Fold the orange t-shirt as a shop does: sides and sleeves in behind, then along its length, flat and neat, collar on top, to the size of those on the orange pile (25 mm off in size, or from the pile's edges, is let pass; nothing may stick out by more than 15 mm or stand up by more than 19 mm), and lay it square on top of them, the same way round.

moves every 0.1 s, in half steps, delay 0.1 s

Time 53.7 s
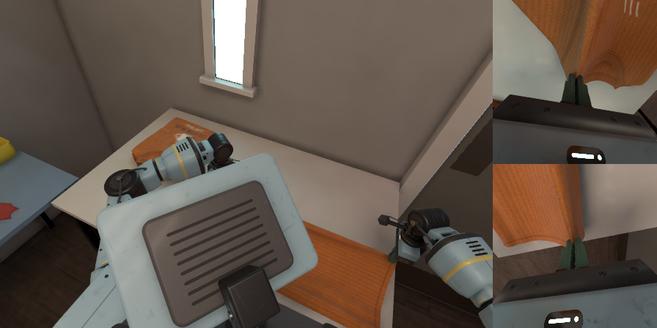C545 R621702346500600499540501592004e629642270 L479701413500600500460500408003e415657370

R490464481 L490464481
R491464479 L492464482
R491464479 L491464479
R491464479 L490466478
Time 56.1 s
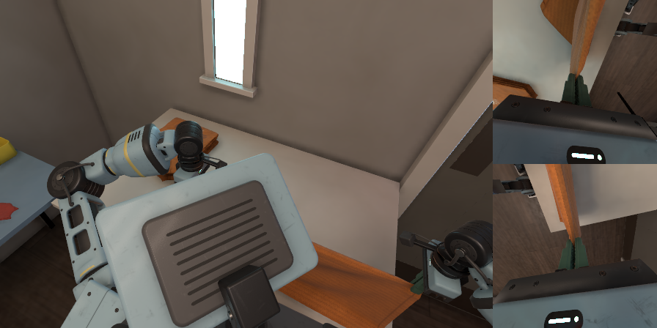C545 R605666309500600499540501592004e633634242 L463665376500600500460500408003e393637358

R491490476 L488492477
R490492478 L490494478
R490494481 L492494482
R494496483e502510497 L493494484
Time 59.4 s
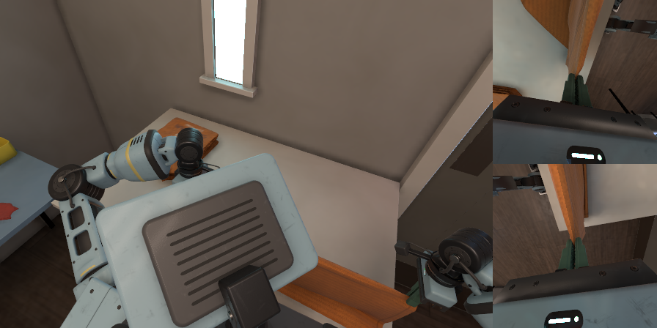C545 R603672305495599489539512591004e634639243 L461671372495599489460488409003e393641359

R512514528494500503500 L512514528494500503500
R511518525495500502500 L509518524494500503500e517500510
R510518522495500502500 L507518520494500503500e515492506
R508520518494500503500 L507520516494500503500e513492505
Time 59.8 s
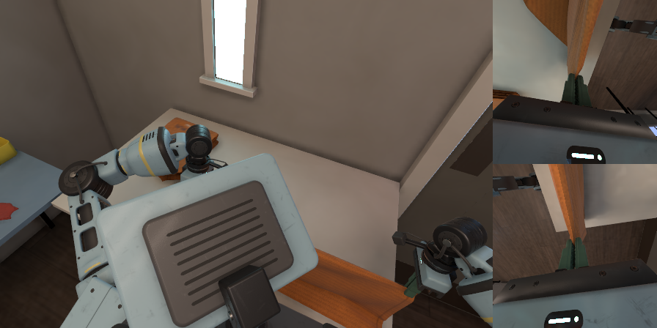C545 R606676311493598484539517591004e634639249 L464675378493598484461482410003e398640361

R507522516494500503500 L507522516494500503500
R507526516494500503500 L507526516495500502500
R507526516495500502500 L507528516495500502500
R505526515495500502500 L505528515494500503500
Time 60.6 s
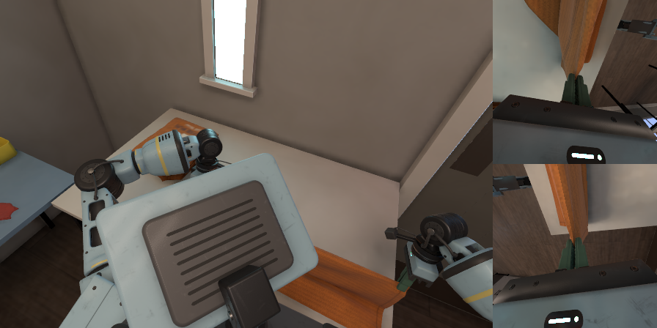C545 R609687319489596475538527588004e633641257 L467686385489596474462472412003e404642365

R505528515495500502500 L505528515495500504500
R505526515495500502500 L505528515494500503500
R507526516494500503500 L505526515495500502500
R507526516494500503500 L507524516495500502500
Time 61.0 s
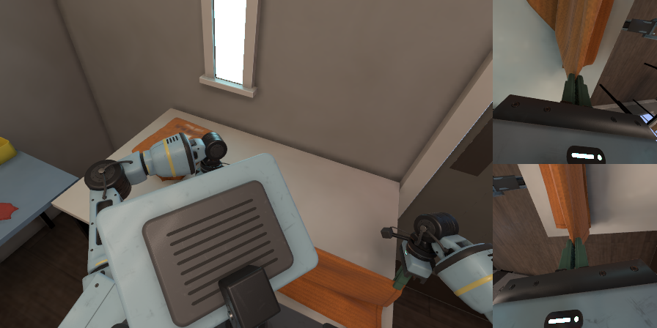C545 R611693322487595470537532587004e632643262 L468692388487594470463467413003e408645367

R507524516495500502500 L509522517494500503500
R508522518495500502500 L508522518
R509520521 L509520521497500501500
R510518522 L508518523
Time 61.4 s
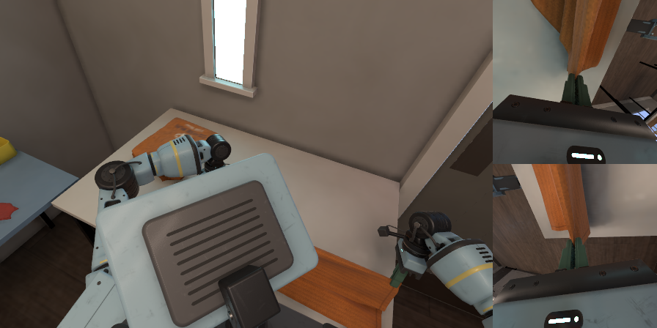C545 R612698325486593466537537585004e631646268 L470697392485593466463463415003e413648369

R510516522 L509518524e522498506
R511516525 L511516525e526502508
R512516528e492502526 L513516526e526508508
R513516526 L510516527e525506505
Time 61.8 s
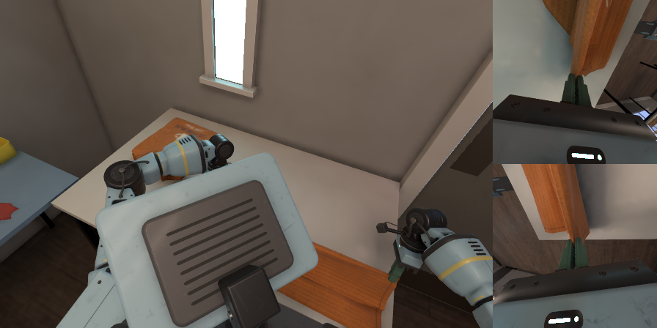C545 R614702331485593466537537585004e629647272 L472701397485593465463462415003e418649371

R512512528 L512512528
R511520525 L513518526
R510518527 L513520526
R512514528 L510516527
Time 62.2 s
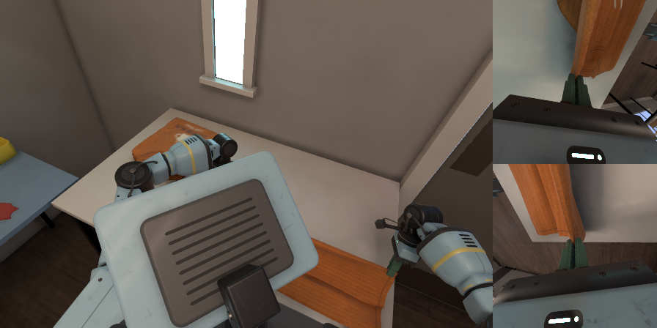C545 R617706336485593465537538585004e626647278 L474704403485593465463462415003e424650372

R511514525 L509514524
R505510515 L505508515
hold
L500500500
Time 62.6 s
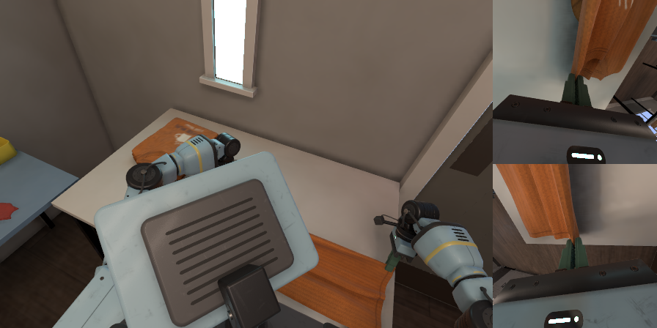C545 R619709341485593465537537585004e623649283 L476707408485593465463462415003e429652373

hold
hold
hold
hold
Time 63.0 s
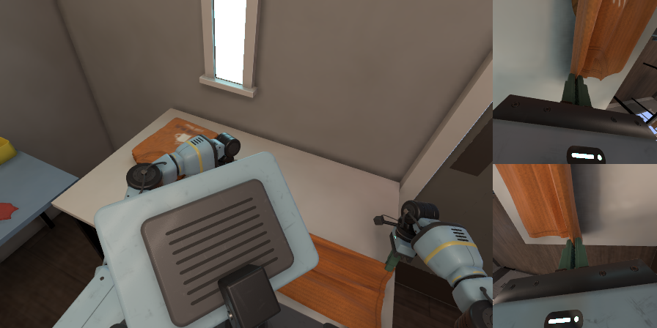C545 R619709341486593466537537585004e623649283 L476707408485593466463463415003e430652373

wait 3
R506508510 L504508509
R510516519499502502500 L510518519
R511520525502502501500 L512524523503500499500
R511520525505500498500 L511522525507500499500
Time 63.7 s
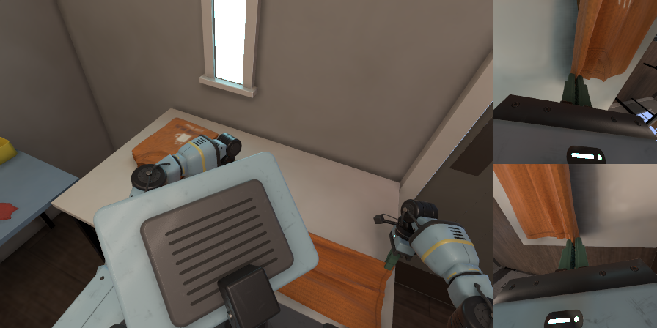C545 R620711344485593466537538585004e622650286 L478710410485593465463462415003e432653373

R510522522506500497500 L508522523508500498500
R509524521507500495500 L509524521506500497500
R510524519507500495500 L509524521506500497500
R510522519506500497500 L510522519506500497500
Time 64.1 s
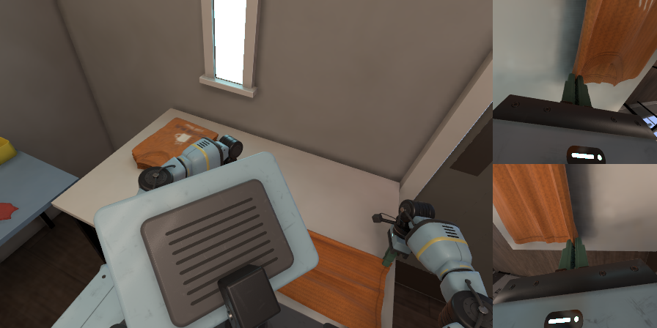C545 R622716349487595470538532587004e620653289 L480715415487595470463468413003e436656373

R509520517505500498500 L509520517505500498500
R505518515504500498500 L505518515505500498500
R505516512504500498500 L505516512505500498500
R505514512504500498500 L506514510504500498500
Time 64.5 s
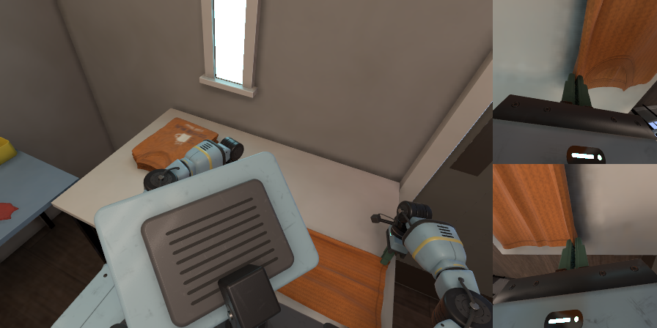C545 R624720352489596474538529588004e618655291 L481719419488596474462472412003e439658373

R504512509 L504512509503500499500
R503510506503500499500 L502508508503500499500
L502504504
hold
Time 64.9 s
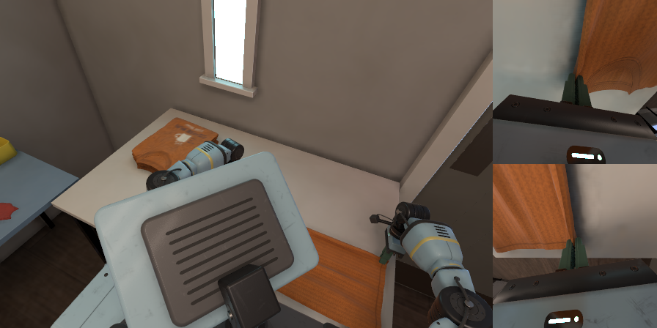C545 R625722354489596476539526588004e617657292 L482721420489597476462474411003e441659373

L500500500
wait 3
R501500503 L499500502
R502500504 L500502504
R503502506 L502502505
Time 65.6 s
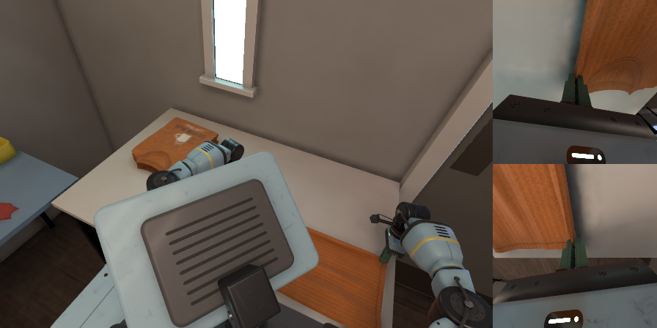C545 R625722354489597476539526588004e617657292 L482721421489597476462474411003e441660373

R505502507 L503502506
R505502507 L503502506
R503502506 L502502508
R503502506 L501500507
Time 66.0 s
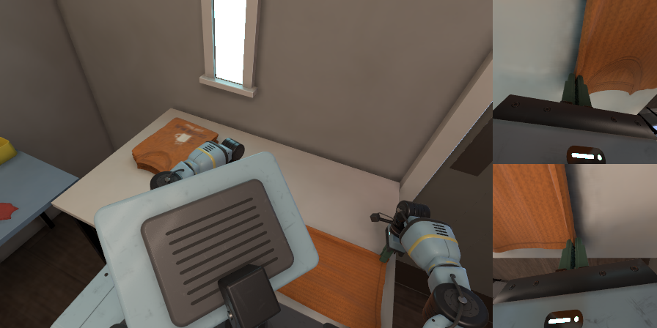C545 R626723356489597476539526588004e615657294 L483722422489597476462474411003e444660373

L502500505
R501500503
hold
hold
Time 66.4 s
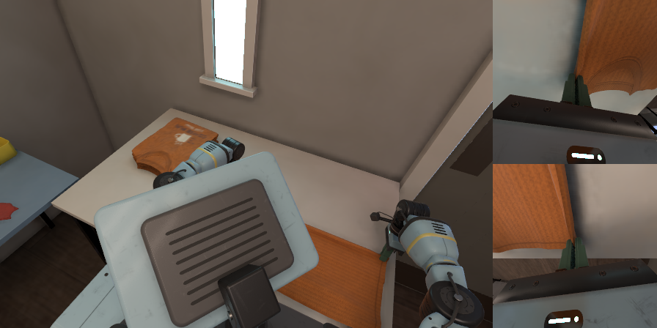C545 R626723357489597476539526588004e614658296 L483722423489597476462474411003e446660373

hold
R502500501500500500510 L501500503500500500510
R502498504500500500516 L502498504500500500517
R502498504 L502496504
R502496504500500500506 L502494504500500500506
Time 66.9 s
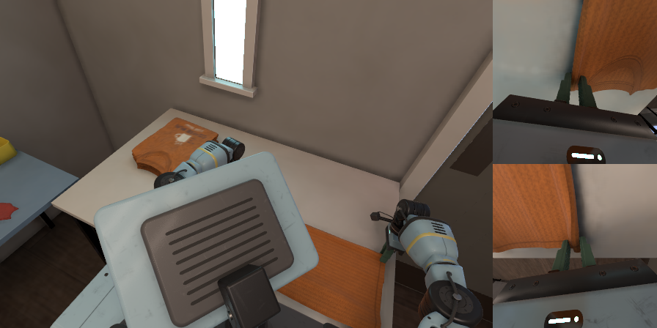C545 R626723357489597476539526588020e614658296 L483722423489597476462474411020e447660373

R502492504 L502492504
R502488505500500500503 L502490504
R501484503503500499500 L501486503503500499500
R499478502506500497506 L499482502505500498507
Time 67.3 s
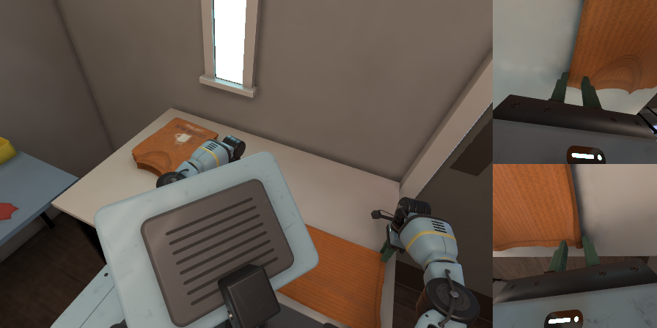C545 R627721358489597476539526588029e613657297 L484720424489597476462474411026e448660372

R502468501509500496500 L500476500507500495500
R502462501512500495506 L500470500508500493506e463472504
R500458500513502494500 L500464500510500494500e461472503
R498454499513502494503 L500460500512500495503e462476502
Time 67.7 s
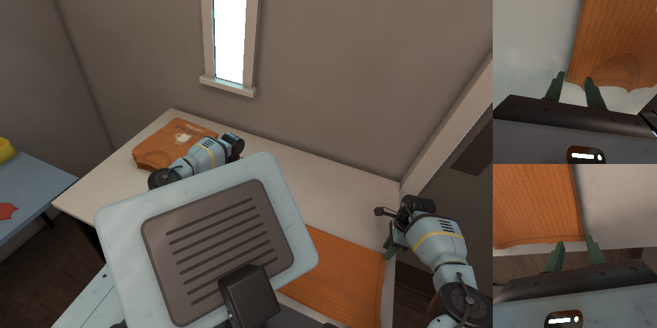C545 R627715358492598482539519590041e617653292 L484715425492598481461480410039e442656373

R494456494509504496500 L501460498510504494500e464476498
R488456489506508497503 L501458494509508496503
R482460483506510497500 L502462488506508497500
R478460478506508497500 L504460484506508497504
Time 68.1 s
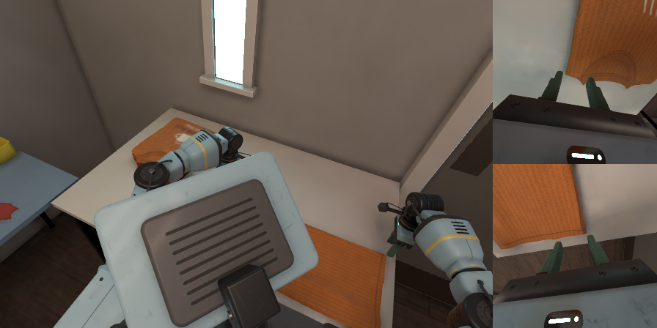C545 R625705357496599490543511590047e622647286 L484706424495599490458488410045e434650373

R472464473504508498500e516474463 L505464475506510497500
R465464469504508498505 L507464472505510496500
R460468466505508498500 L507466467505508496500
R459472463505508498500 L508468465506508497504
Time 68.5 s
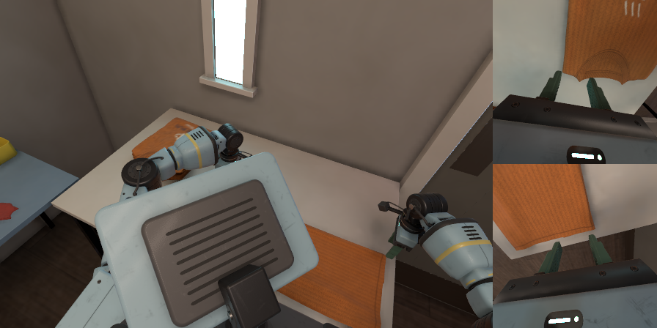C545 R619697351498600495549506587052e626642277 L485698419497600495451494413049e428646372

R462478465504508498500 L509474468505508496500
R465482469504506498503 L507480472504506498500
R471490474503504499500 L507484476503506499500
R479492481503504499500 L506488481501504498500
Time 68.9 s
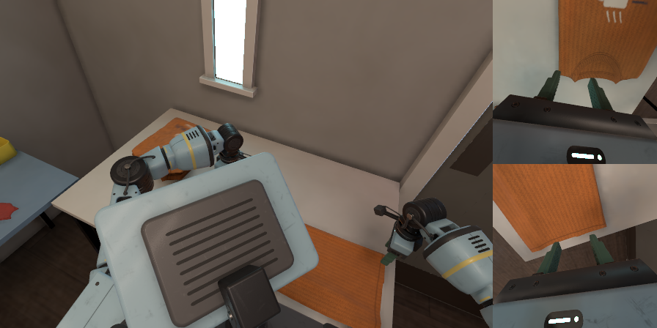C545 R611692344500600499554501584055e629640269 L487692412500600499447499415053e423644371

R488496489 L503494490501502498500
L499500497
hold
hold
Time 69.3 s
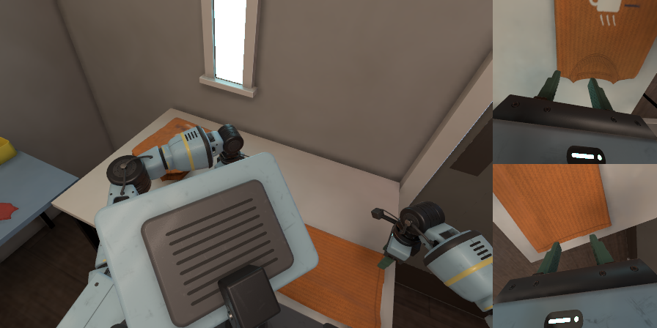C545 R608691341500600501555499583055e630639267 L488691410500600501445501417053e421643371

hold
hold
R500502500 Le503490499
Re499492502 L500502500e503490499
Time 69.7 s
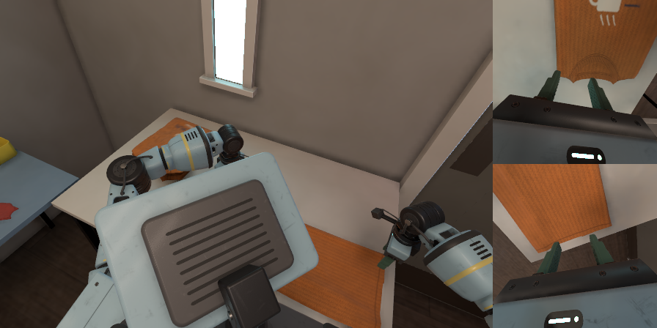C545 R608691341500600500555500583055e630639267 L488691410500600500445500417053e421643371

hold
Re499484502 Le501488498
R500506500e499482502 L500504500e502482497
R499500502500500500500e497476501 L502500501500500500500e501478498
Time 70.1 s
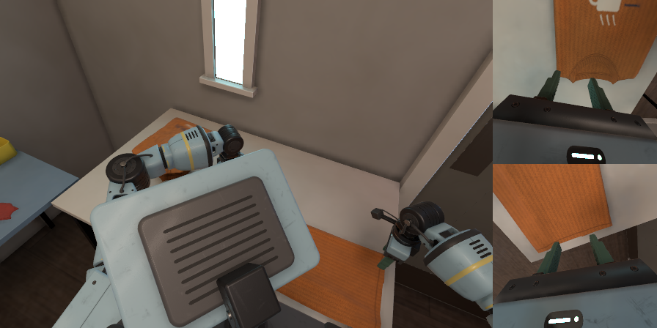C545 R608691341500600500555500583055e630638267 L488691410500600500445500417053e421641370

Re499480502 Le503484499
R500502500e498476499 Le502480497
Re497472501 L500500500e502474497
Re497472501 Le505474496
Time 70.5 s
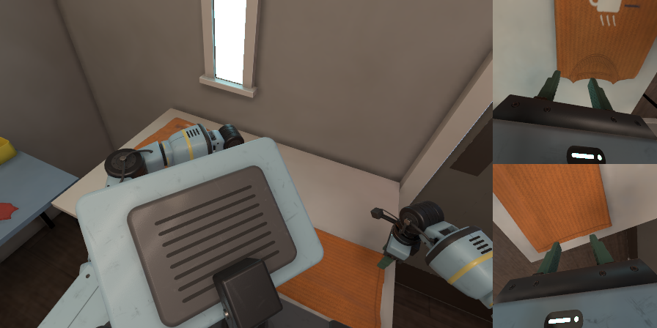C545 R608691341500600500555500583055e629632267 L488691410500600500445500417053e422636370

R500500500e496472500 Le503476495
Re495474502 L500500500e505476496
Re495476502 Le505478496
R500500500e495480502 Le505482496
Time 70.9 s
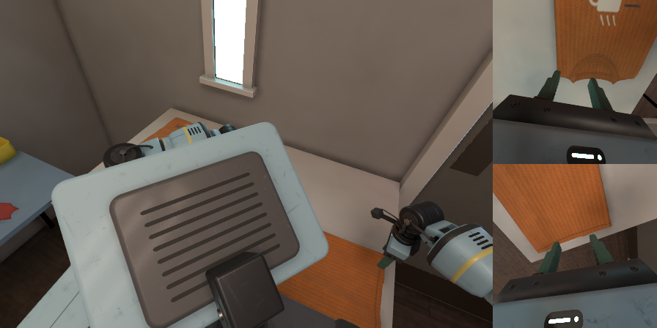C545 R608691341500600500555500583055e628626267 L488691410500600500445500417053e422631369

Re496480500 L502496501e503482495
R500498500e497486501 L500498500e502488497
R500498500e498492499 L500498500e501492498
hold
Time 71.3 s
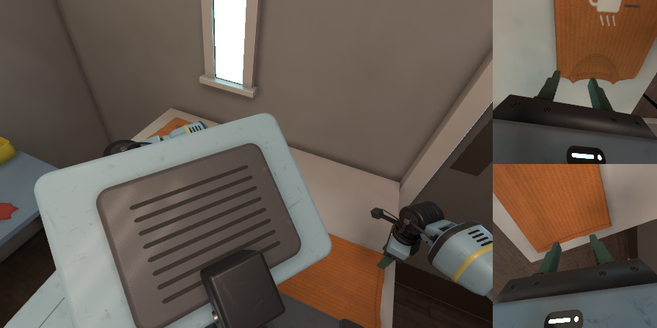C545 R608691341500600500555500583055e627622268 L488691410500600500445500417053e423627368

hold
hold
hold
hold
B504503500
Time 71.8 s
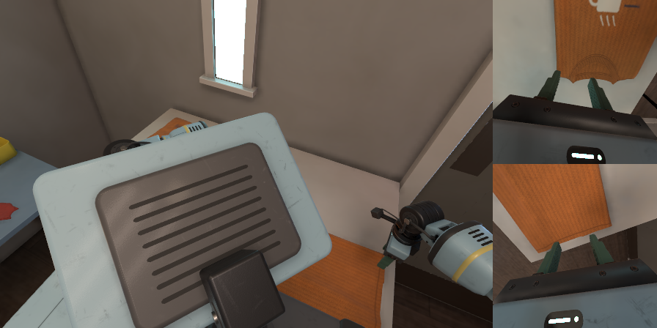C545 R608691341500600500555500583055e627622268 L488691410500600500445500417053e424627368

B513510500
B524518500
B533525500
B537528500
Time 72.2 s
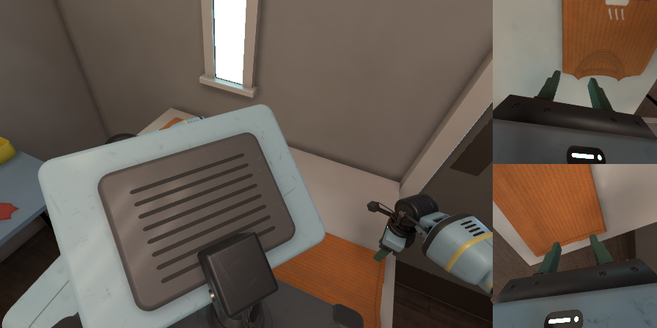C545 R606691349500600500555500583055e626622274 L486690418500600501445501417053e422627374

L499502502 B535527499
B529523499
B520516500
B509507500
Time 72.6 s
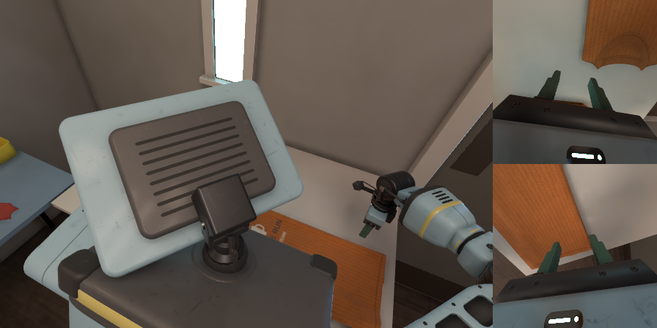C545 R601691368500600500555500583055e621622292 L481691436500600500445500417053e418627393

hold
hold
hold
hold
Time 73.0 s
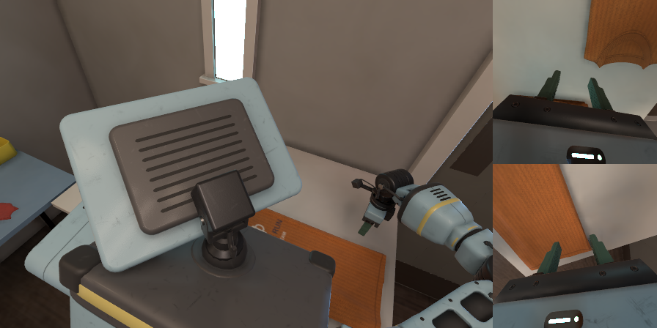C545 R602691368500600500555500583055e620622295 L481690437500600500445500417053e417627396

hold
hold
R501500498
hold
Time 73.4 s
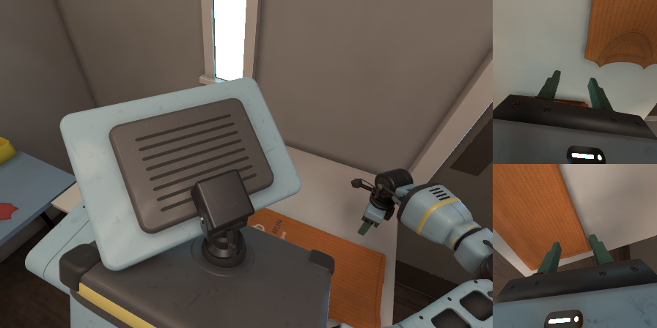C545 R601691368500600500555500583055e620622295 L481691437500600500445500417053e417627395

hold
R491500495500504500500 L507500495500504500500
R483500490500510500500 L514500487500510500500
R477500487500512500500 L522500482500514500500
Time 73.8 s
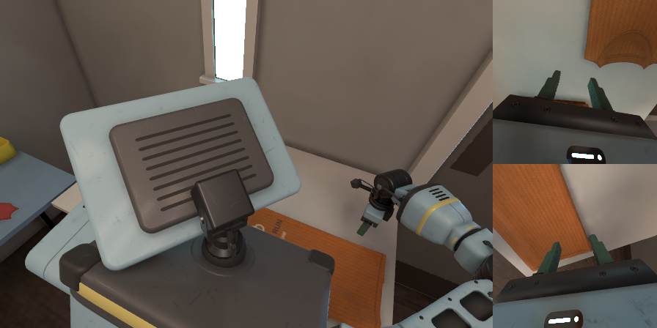C545 R600691368500600500557500582055e620622295 L482691436500600500443500418053e417627395

R474500485500516500500 L524500482500516500503
R467500481500518500500 L529500477500518500500
R462500478500520500500 L533500475500520500500
R458502476500522500500 L539502472500524500500
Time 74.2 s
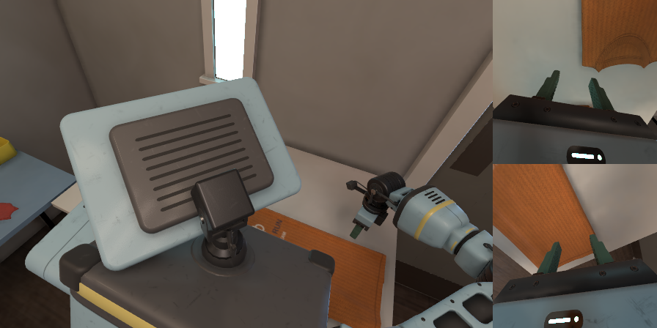C545 R594691364500600500567500574055e621621293 L488691432500600500433500426056e420627396

R454502476499526502500 L543502469500526500500
R449502473499530502500 L548502465500528500500e530498501
R444502473500530500503 L551502462500530500500e537494500
R442504472500530500500 L553502463500532500500e539498499
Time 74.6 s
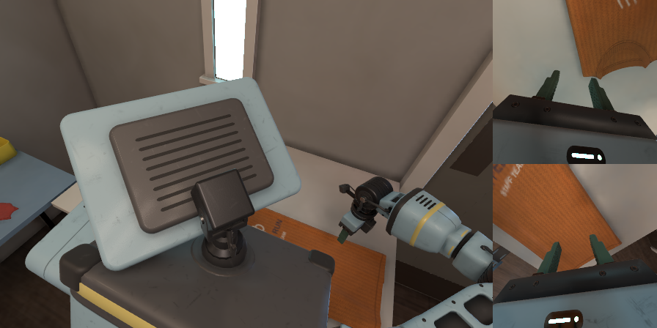C545 R583691358500600500581500559055e621621293 L498691425500600500419500441056e426627396

R444504473500532500500 L553502463500532500500e538504498
R443504475499532502500 L552506461500532500500e540504498
R443504475499532502500 L554504462500532500503e546502496
R443506475500532500500 L554506462498532499500e542502494
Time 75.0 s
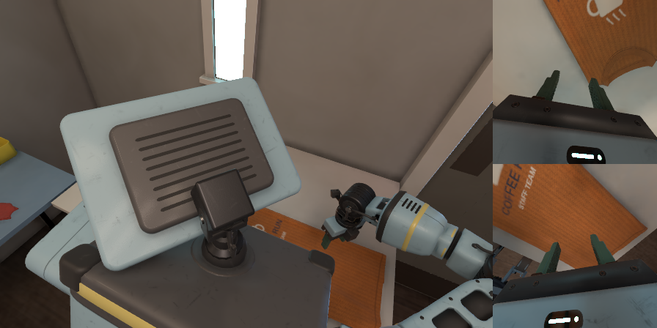C545 R571692352500600500592500538058e620620295 L510692417500600500407500463057e435628396

R443508475500532500500 L554508462499532497500
R442508476499532502500 L555508464501530498500
R442508476499532502500e482494531 L556508463500530500500
R444508477500532500500 L556508463500532500500
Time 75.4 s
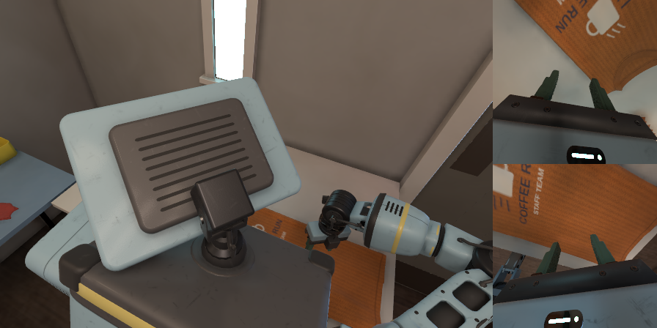C545 R558694347500600500599500515058e618620300 L522694409500600500401500485059e445629395

R444508477500530500500 L556508463500532500500
R441510478500530500500 L555510464500532500500
R443512479500532500503 L555512464501532498500e552506481
R446514481499530502500 L552514465501528498500e550506480
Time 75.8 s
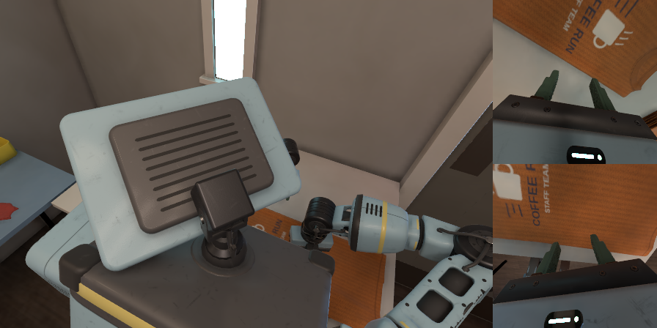C545 R546696342500600500600500491058e613619308 L534696401500600500401500510059e457631391

R453518482499526502500 L548518468500526500500e550510478
R458530485500524500500 L544530472500522500500
R460542489500520500500 L541538477501518498500
R464546491500518500500 L535542479501516498500
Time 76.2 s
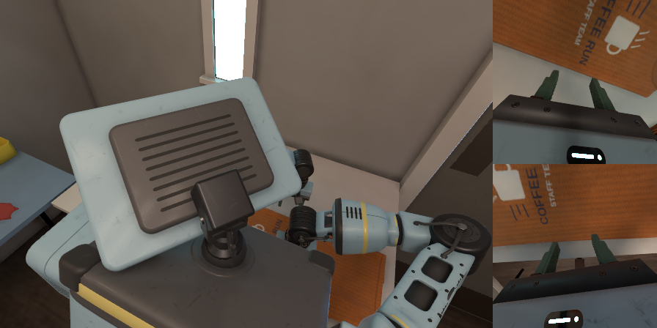C545 R536701338500600500596500472061e607622316 L544701394500600500404500528059e468633387

R470542492500516500500 L531538481500516500500
R477536492500512500500 L527532485500512500500
R482530495500510500500 L521526487501510498500
R489516499 L511514493
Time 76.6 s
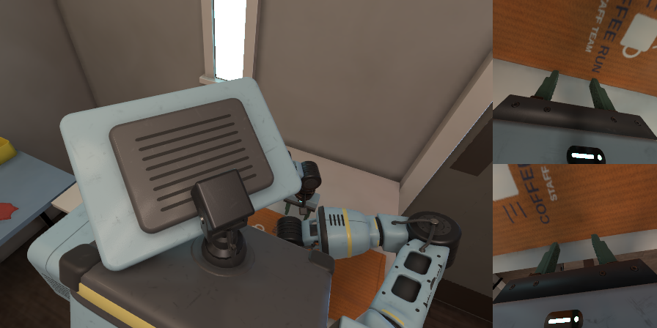C545 R529710336500600500592500462061e602630322 L551709390500600500408500538059e475639382

R497506498
R500500500
hold
hold
R500506500 L500506500
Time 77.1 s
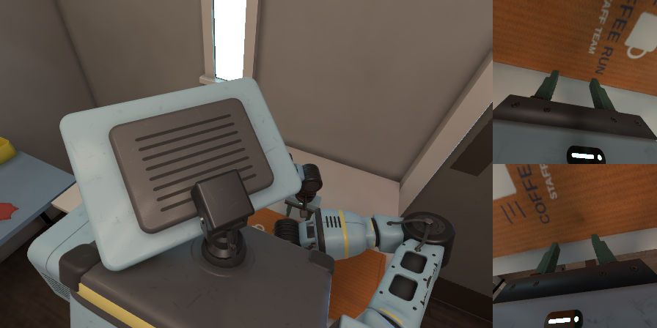C545 R528711336500600500592500460061e601632324 L552710390500600500408500540059e476640381

R502512501e499500502 L502512501
R503518499 L502520501
R502522501502500501500 L502524501
R503526499 L503528499
